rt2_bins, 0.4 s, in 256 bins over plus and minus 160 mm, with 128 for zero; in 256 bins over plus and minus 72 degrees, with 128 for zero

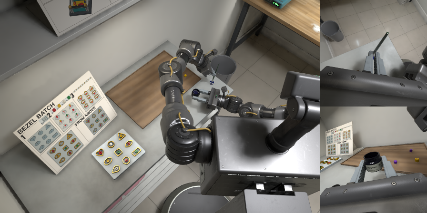R 540 138 88, 26 97 0, 97 -26 0, 42. L 680 37 100, 11 -63 -77, -99 -17 0, 5. Base. Camera -264 350 1267, 52 -2 -86, 4 -100 4

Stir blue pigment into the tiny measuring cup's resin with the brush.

0 128 128 128 128 128 128 179 134 124 128 128 128 128 255 128 128 128
